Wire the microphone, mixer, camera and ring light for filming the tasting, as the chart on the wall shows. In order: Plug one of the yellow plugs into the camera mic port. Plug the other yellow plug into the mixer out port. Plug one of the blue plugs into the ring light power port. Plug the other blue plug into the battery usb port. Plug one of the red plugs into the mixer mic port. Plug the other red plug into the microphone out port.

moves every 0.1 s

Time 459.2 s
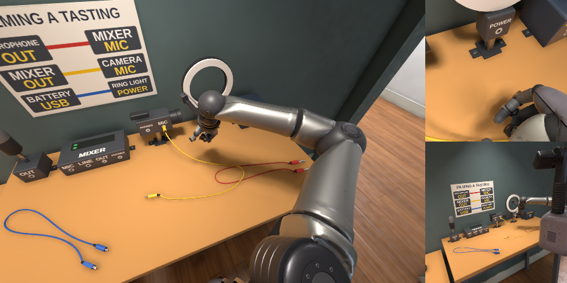C546 R489608357443582491556547569012t515522591i515557591m506536562r491534555e570568314 E462546

R567510494514470488500
R566511494514470487500
R566510494514471487500e540528446
R566511494514471487500e535526442
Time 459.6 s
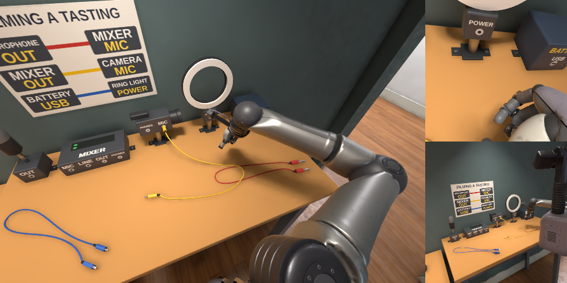C546 R509612356456589488537530588012t515522591i515557591m506536562r491534555e585578299 E462546

R567511494514471487500e530523439
R567511493514470487500e525521437
R566510493513471488500e519518439
R557509494512474489500
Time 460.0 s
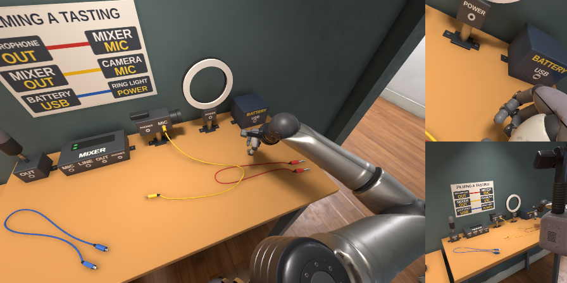C545 R534616354475596491504510599012t515522591i515557591m506536562r491534555e594585279 E462546

R547507496510479491500
R534505497507485493500
R524504498505489495500
R514502498
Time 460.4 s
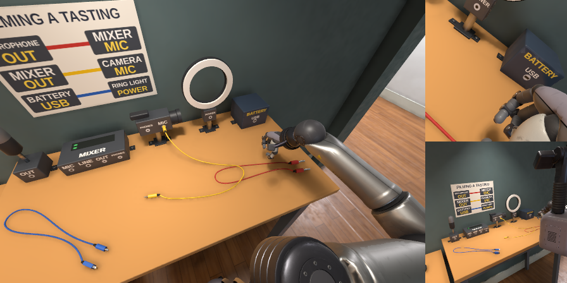C545 R547618353484599496486502599012t515522591i515557591m506536562r491534555e596588268 E462546

R506501499502497498500
hold
hold
hold
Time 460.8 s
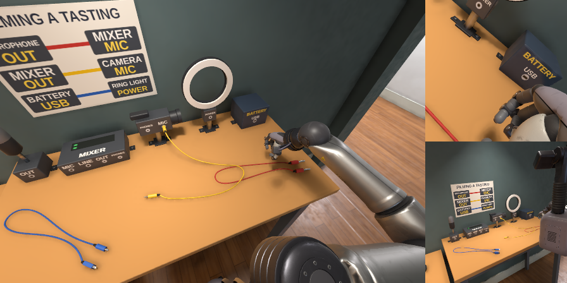C545 R550619353486599498482500598012t515522591i515557591m506536562r491534555e596588266 E462546

hold
hold
R498500501
hold
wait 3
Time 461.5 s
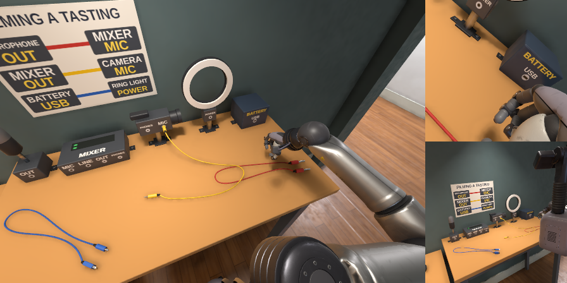C545 R549619353486599498482500598012t515522591i515557591m506536562r491534555e596588266 E462546

B501502500
B503509500
B506518500
B509528500
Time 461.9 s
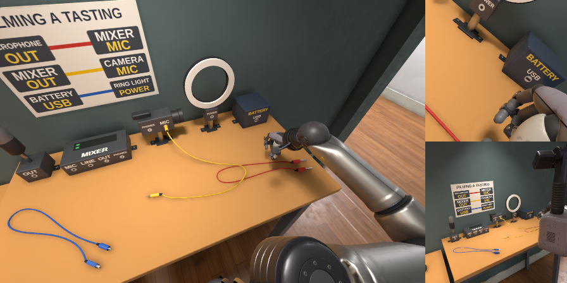C546 R549619353486599498482500598012t515522591i515557591m506536562r491534555e595588266 E462546

B512537500
B515544499
B517550499
B519556500
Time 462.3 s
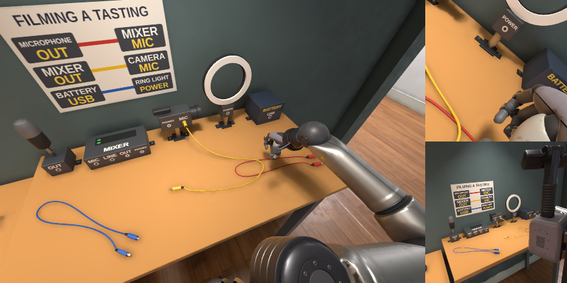C546 R549619353486599498482500598012t515522591i515557591m506536562r491534555e596588266 E462546

B520560500
B521562499
B522563499
B521563500
